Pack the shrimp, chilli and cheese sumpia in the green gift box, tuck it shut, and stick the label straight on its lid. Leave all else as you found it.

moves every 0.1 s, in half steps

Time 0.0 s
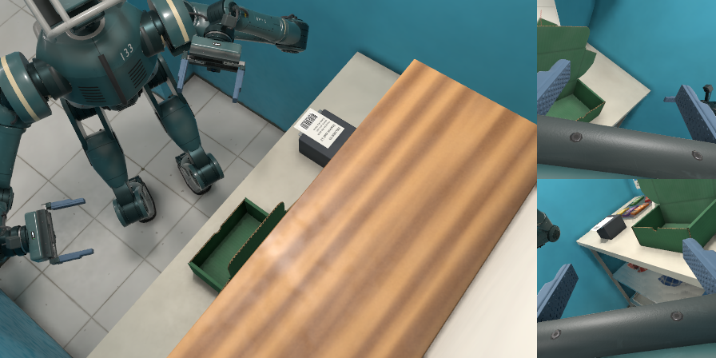C564 R382798371597507525523523405110e297838408 L455752425485508401403480513110e503804510

hold
L504490498494498504500
L509474493485496509500
L517452491473494516500
L525432492460492523500
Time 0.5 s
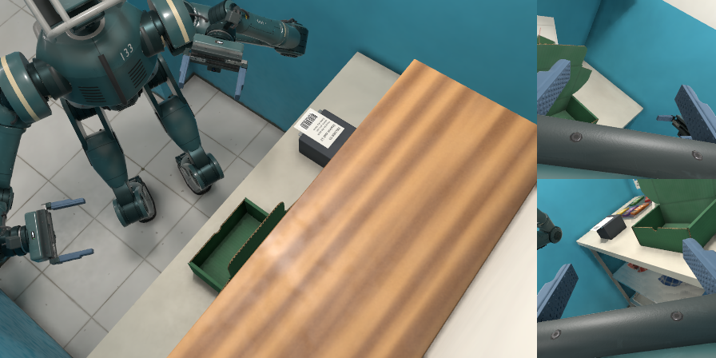C564 R382798371597507525523523405110e297838408 L457745423489493401404473513110e502806508

L532414499446492528500e480554451
L537402511434494531500e466570430
L540400529426496532500e451580418
L542402549420496528500e434584407
L538412569415496521500e416584404
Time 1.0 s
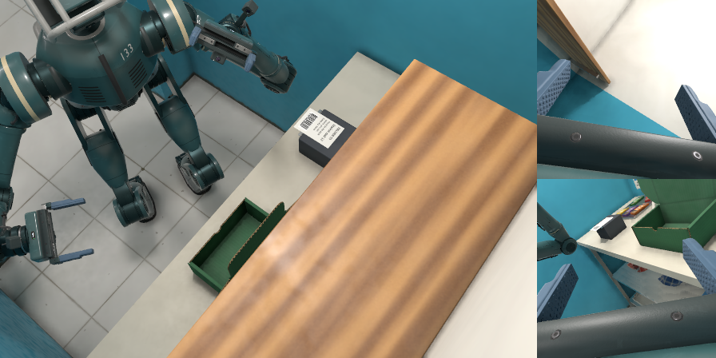C564 R382798371597507525523523405110e297838408 L466722429500441420412461529110e492823490

L529428588415496511500e404578407
L509452592422496500500
L489472587431496489500
L464490577442498478500
L445504567449500468500
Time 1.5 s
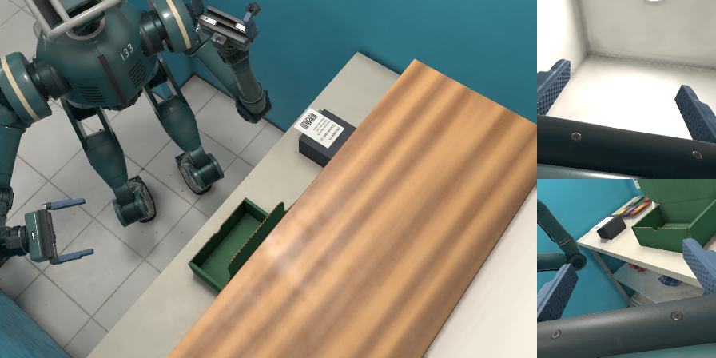C564 R382798371597507525523523405110e297838408 L465710452496403477412492547110e473837476

L424522552461506459500
L409538537472508450500
L394556524481512441500
L388574509493516434500
L389590497503518432500e570460599
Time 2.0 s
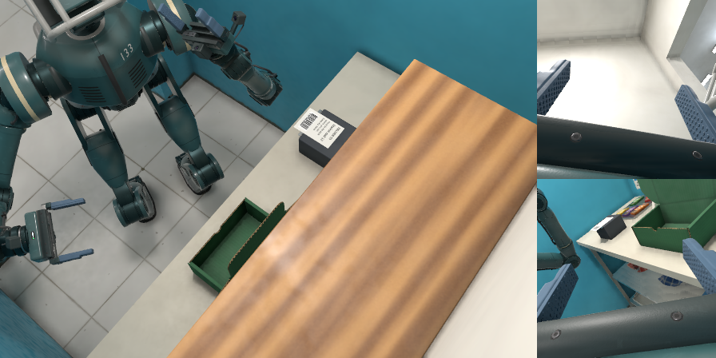C564 R382798371597507525523523405110e297838408 L440724460449414498427542553110e481838491

L397604490512518429500
L411612487519518430500
L423622486525516432500
L435630485531514431500
L447634486535510433500e539418559
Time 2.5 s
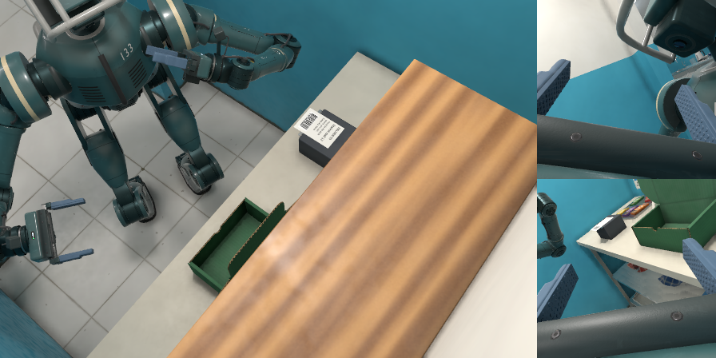C564 R382798371597507525523523405110e297838408 L419755457409459497470562572110e496823512

L461636485539508435500e532420546
L473642486541504433500
L489642483543498432500
L500642478545492434500
L514638471545484434500
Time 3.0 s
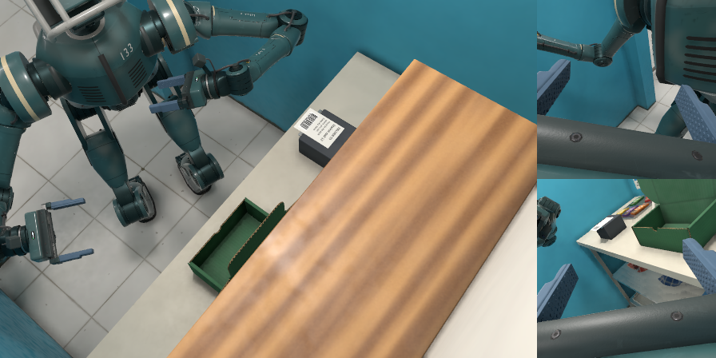C564 R382798371597507525523523405110e297838408 L415793452402520492500538593110e502807519

L525630466541476437500
L535616459537468441500
L542604451534460443500
L548584442526454450500
L551566438519450458500
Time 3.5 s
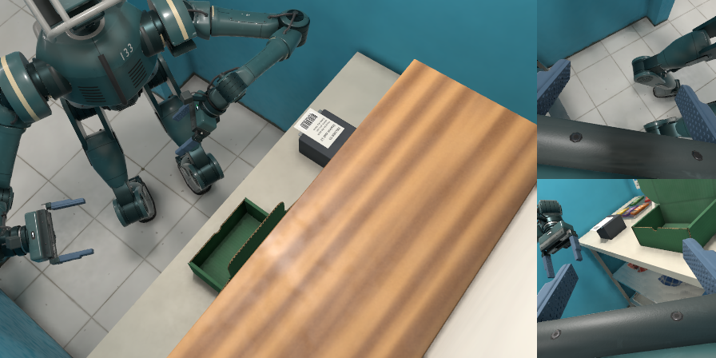C564 R382798371597507525523523405110e297838408 L425820440430567477481513597110e503801514

L549548436511450467500
L541532439504452474500
L530516449501460482500e502488478
L519506464499470490500
L512502479498482494500
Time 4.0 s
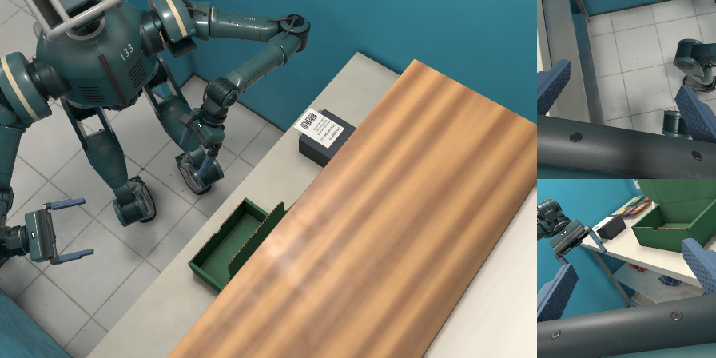C564 R382798371597507525523523405110e297838408 L433826427454579459450515585110e503799507

hold
hold
L500500500
R500496500 L500496500
R500484500e500484500 L500484500e500484500
R500466500e500466500 L500466500e500466500
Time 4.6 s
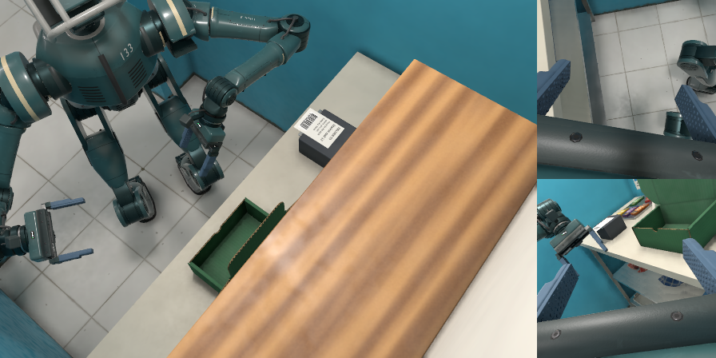C564 R382796371597507525523523405110e297837408 L433825426455579458449516585110e503797507

R500452500e500454498 L500452500e500454498
R500448500e500452496 L500446500e500454498
R500450500e500454498 L500450498e500456498
R500454500e500456500 L500454500e500456500
R500458500e500456500 L500458500e500456500
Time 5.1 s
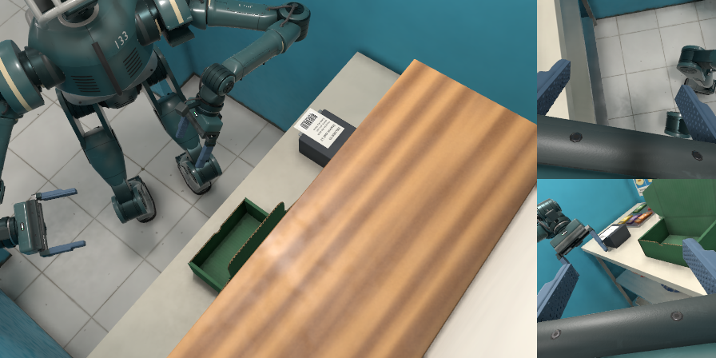C564 R382783371597507525523523405110e297824407 L434812426455579458450517585110e503785507

R500460500e500460502 L500460500e500458502
R500460500e500458502 L500460500e500458500
R500464500e500460504 L500464500e500458502
R500476500e498468506 L500474500e500466502
hold
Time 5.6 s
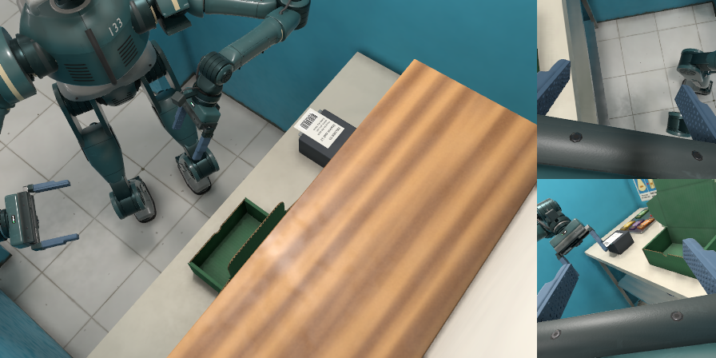C564 R382774371597507525523523405110e297814408 L433802426455579458450517585110e503775507

R500498500
hold
hold
hold
B502500501
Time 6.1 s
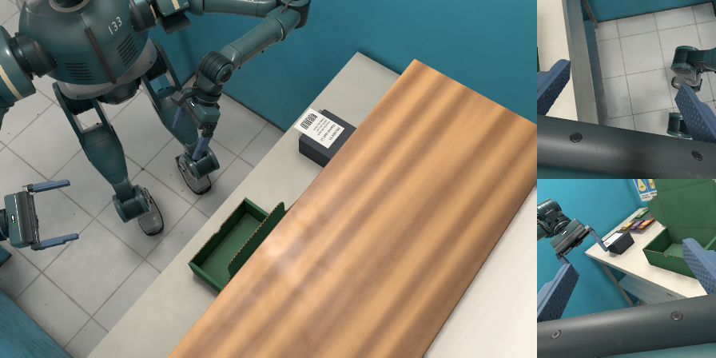C564 R382774371597507525523523405110e297814408 L433802426455579458450517585110e503775507

B511501504
B525503509
B540504513
B551506517
B558507520
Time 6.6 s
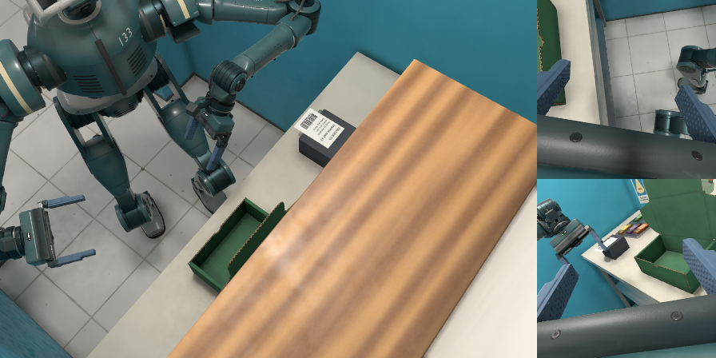C564 R395773359596507528526523406110e308814393 L444802416457579456447517583110e511775499

B561507522
B560506521
B555506519
B546505516
B534504512
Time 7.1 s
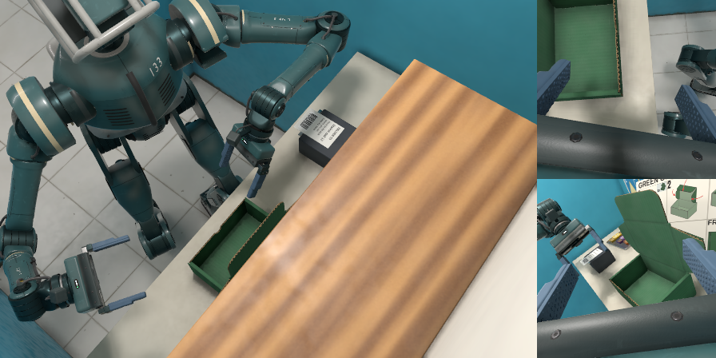C564 R423774336593507535533523408110e334814364 L468802397460579453441516579110e528775485

B519502507
hold
hold
hold
hold
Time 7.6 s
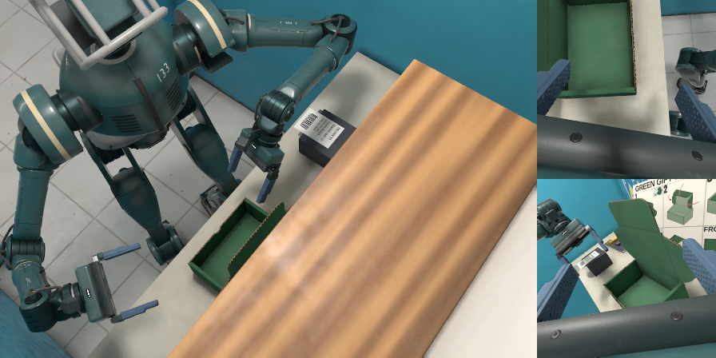C564 R427773334593507536534523409110e338814360 L471802395461579453440517578110e531775483

hold
hold
L516504503502492500460
L536508503502484502460
L557512508504474504460
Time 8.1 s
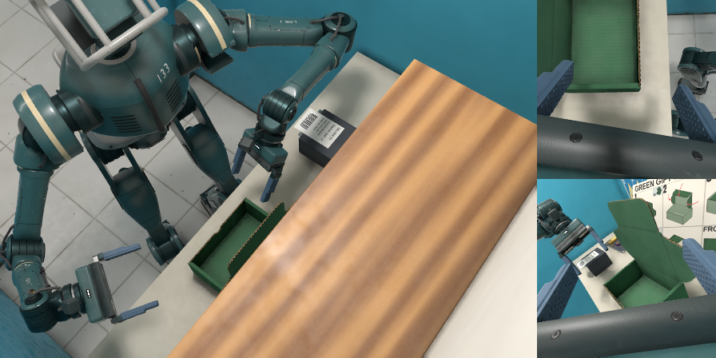C564 R427774333593507536534523409110e338814360 L475803395463579452436516575099e531774486

L569514509504466504462
L575516510506464504500
L579518510506462504500
L581518510506462504500
L579518510506462504500
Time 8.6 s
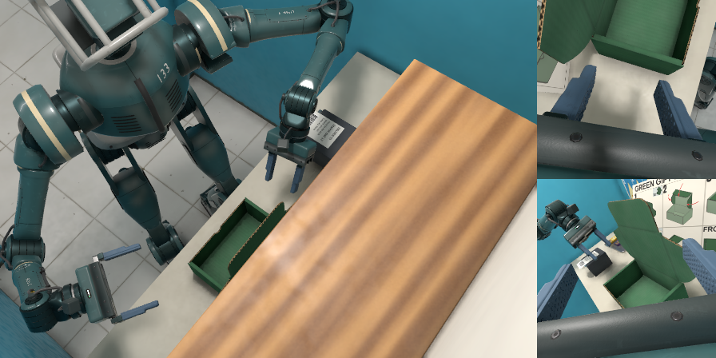C564 R427774333593507536534523409110e338814360 L494807397477581446414510551061e529773498

L579516512506462504500
L579518512506462504500
L579518512504462504500
L579518512506462504500
L579518514506462504500
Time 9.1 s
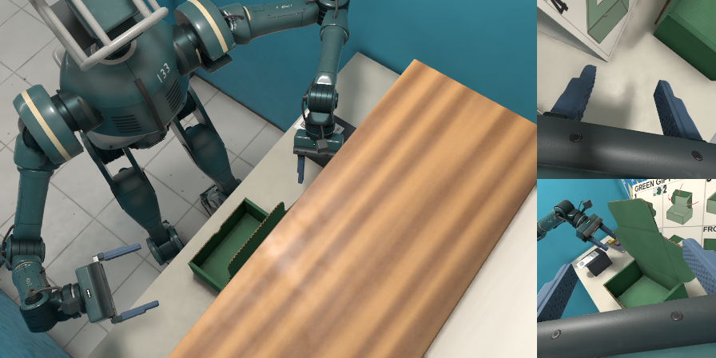C564 R427774333593507536534523409110e338814360 L515812399493583445402504519061e528772504

L579518514506462502500
L579518514506462504500
L577516512506462504500
L577516512506462504500
L577518514506462504500
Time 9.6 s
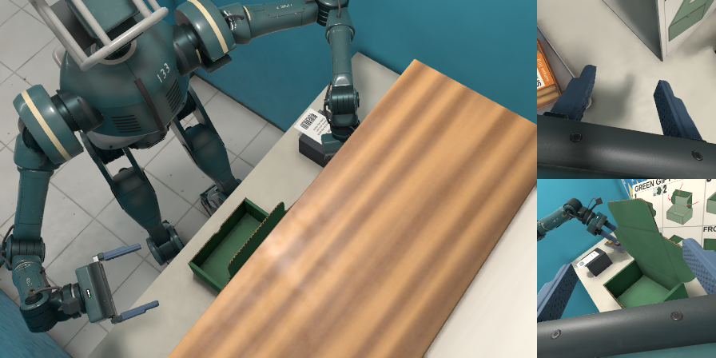C564 R427774333593507536534523409110e338814360 L536816402508586450401501485061e528772505

L579518516506462504500e503498492
L577518514506462502500
L577516514506462502500
L577518516506462504500
L574516516504464504500
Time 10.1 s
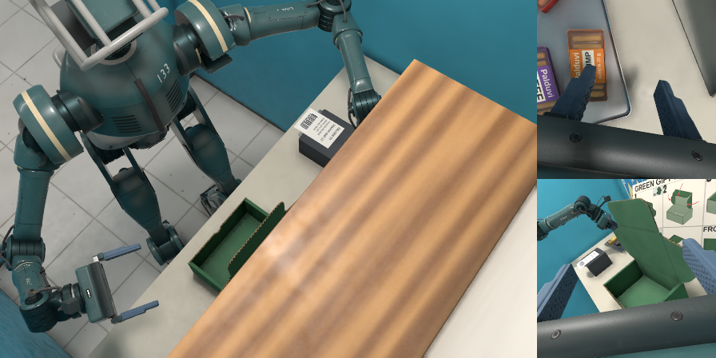C564 R427774333593507536534523409110e338814360 L555821406520589460411500455061e529773501

L567514513504466504500
L551512510504474502500
L535508507502482500500
L516504505502490500500
hold
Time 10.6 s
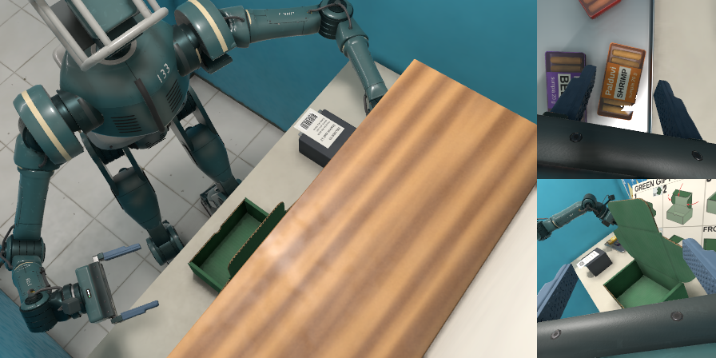C564 R427774333593507536534523409110e338814360 L569824408527591469424500435061e530774497

hold
L500500500
L500504500
L500522500
L500540498
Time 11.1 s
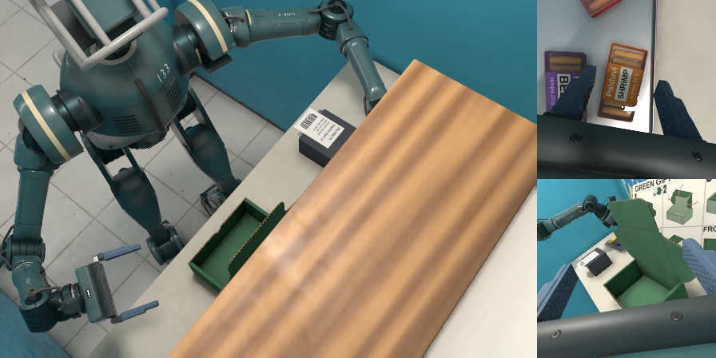C564 R427774333593507536534523409110e338814360 L569827408527591469424500435061e529775496

L500548498
L500546498
L500538500
L500536500
L500532500
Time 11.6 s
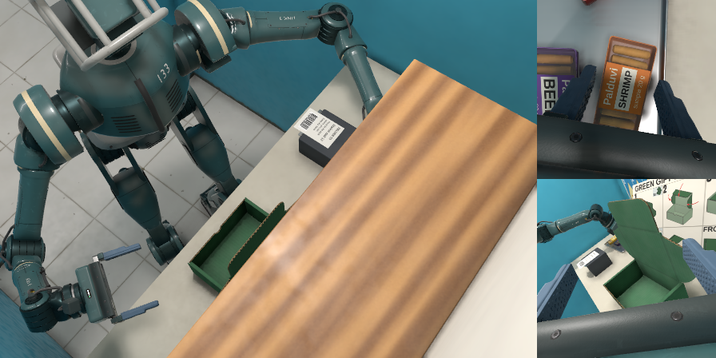C564 R427774333593507536534523409110e338814360 L569837408527591469424500435061e529778495

L500530500
L500518500
hold
hold
L500500500500502500487
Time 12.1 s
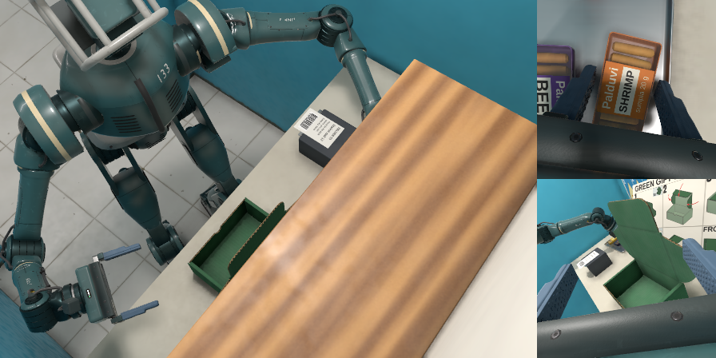C564 R427774333593507536534523409110e338814360 L569841408527591469424500434061e529779495

hold
hold
hold
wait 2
L500476500
L500448500
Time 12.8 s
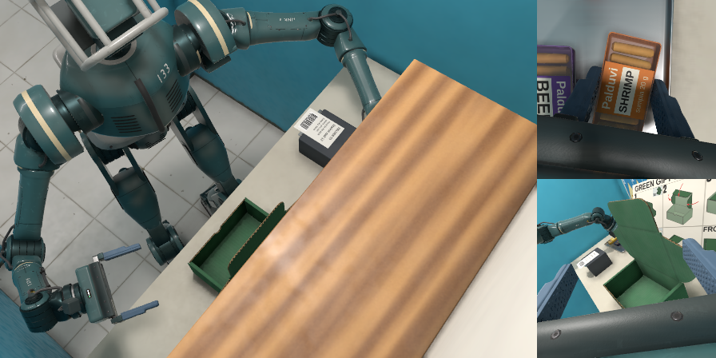C564 R427774333593507536534523409110e338814360 L569841408527591469424500435051e529779495

L500426500
L492420501
L461426495500498500500
L427440492500496500500e501476510
L405464489500496500500
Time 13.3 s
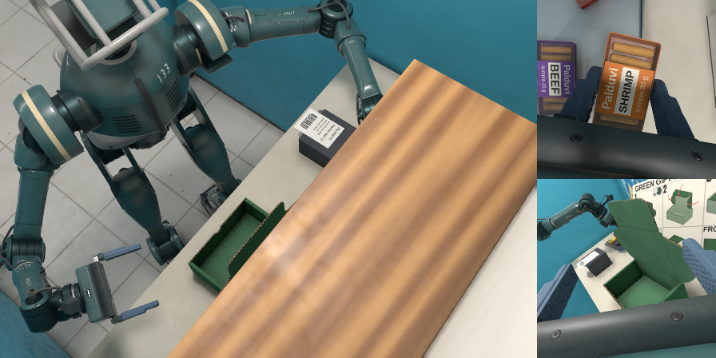C564 R427774333593507536534523409110e338814360 L561821407528591469425500434051e529773498

L395484490500496500500
L389496491500496502500
L389496489500494502500
L389496489
L389498489500496500500
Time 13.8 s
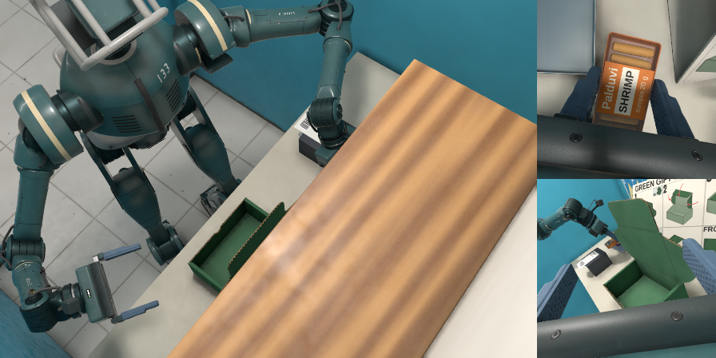C564 R427774333593507536534523409110e338814360 L532818405529591470428500431051e530774495

L389498489500496500500
L389498487500496500500
L390496485500496502500
L390496481500494502500e499516408
L391496468e493514390
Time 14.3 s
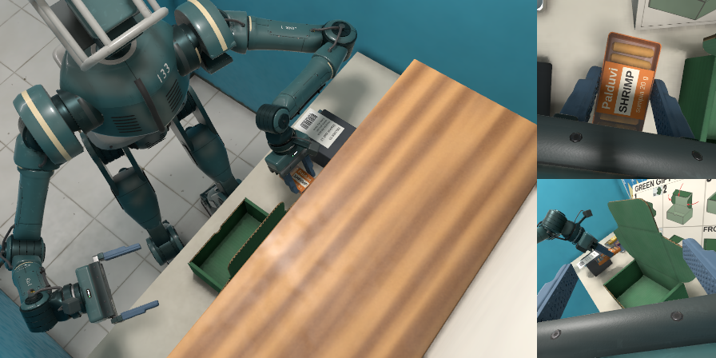C564 R427773333593507536534523409110e338814360 L504817402530591471431500428051e530778478

L396496456502496500500e482514373
L409496439502494502500e474488368
L420498426500494502500e468462376
L433496413e461442385
L440496406500496500500e454458395
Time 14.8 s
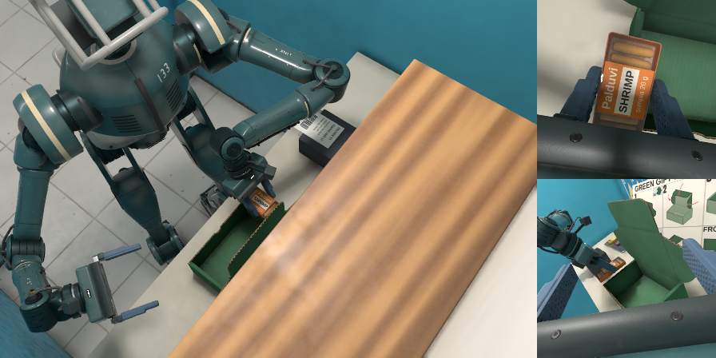C564 R427774333593507536534523409110e338814360 L480816386531591473434500425051e523773446

L450496404500496500500
L456498405498496502500
L465498418498496502500
L475496440
L486498469
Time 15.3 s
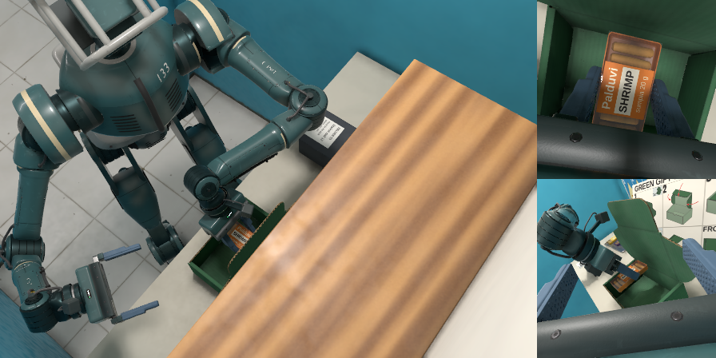C564 R427774333593507536534523409110e338813360 L470816364532591474437500422051e509770427

L495500488
hold
hold
L502522500
L504546498
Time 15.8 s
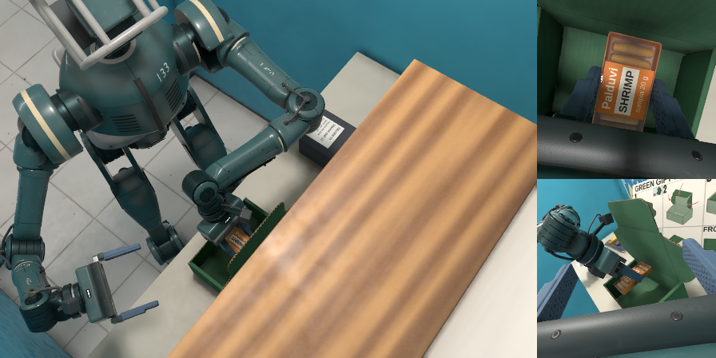C564 R427773333593507536534523409110e338813360 L469818363532591474437500423051e508771426

L508564497
L508568497
L506564498
L504558500500500498500
L502548500
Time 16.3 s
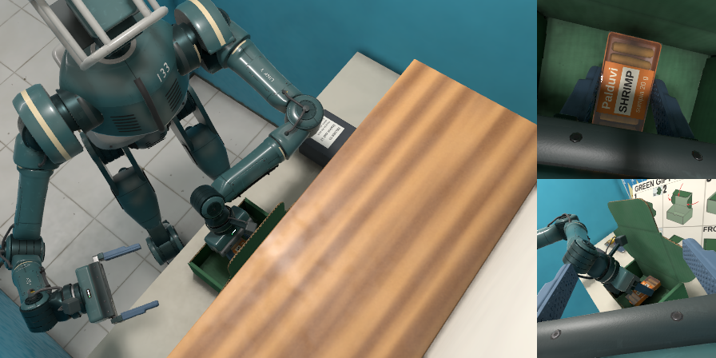C564 R427774333593507536534523409110e338813360 L470835362532591474437500422051e508779427

L500540500
L500528500
L500520500500500500515
hold
L500504500
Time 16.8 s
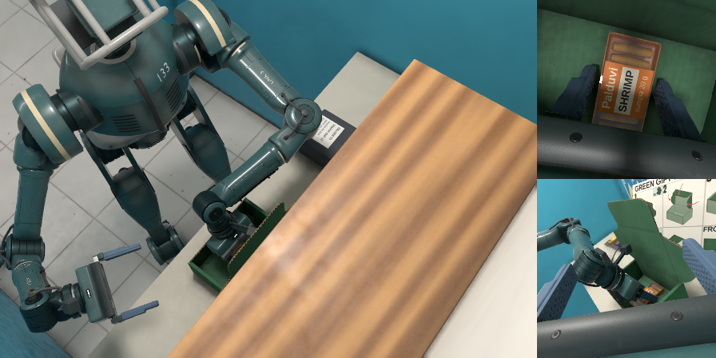C564 R427774333593507536534523409110e338813360 L470840362532591474437500422066e507783427

hold
hold
L500500500
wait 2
L500474500
L500448500
L500424500
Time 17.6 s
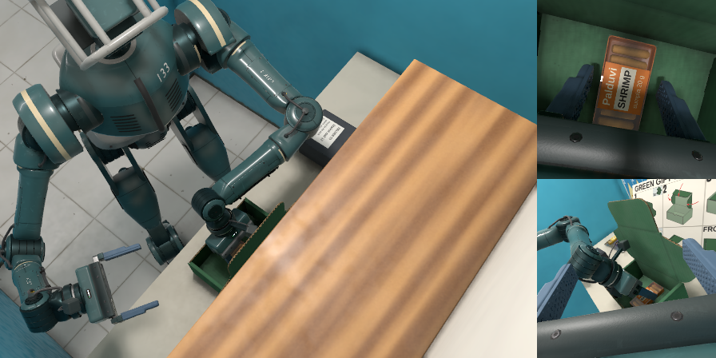C564 R427774333593507536534523409110e338813360 L470835362532591474437500423066e508780427

L498412502
L487402515e506448494
L482406531e508442497
L514436553500494498500e530440526
L554466568500490496500e551458556
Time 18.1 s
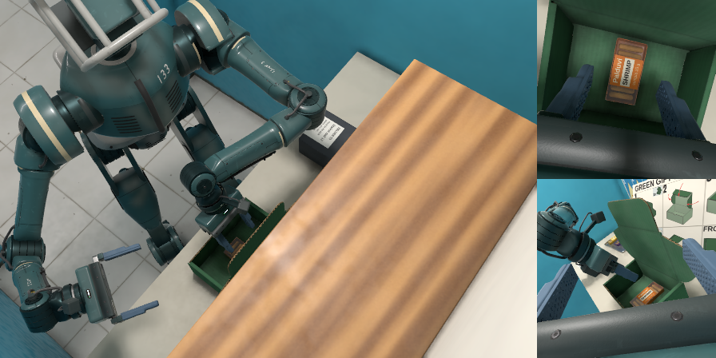C564 R427774333593507536534523409110e338814360 L470813368533591474438500422066e511767428

L580488576498488496500e560478577
L588500573500488496500e557498588
L590502571500486494500e551500590
L590502571500486494500
L590502571500488494500
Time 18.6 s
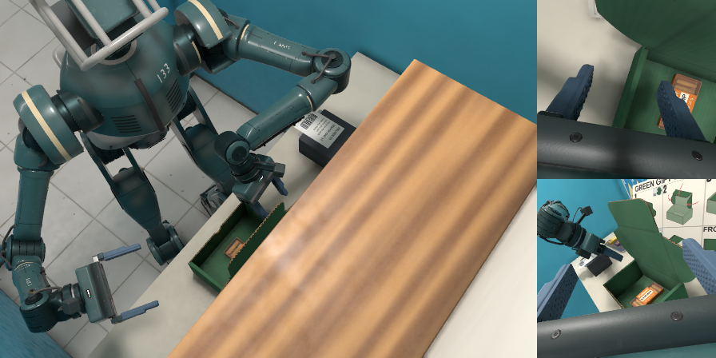C564 R427773333593507536534523409110e338814360 L492812387540589476447501415066e526764451

L592504571500488496500
L592504569498486494500
L593502565498486494500
L600500552500486494500
L605500532500486494500e504492574
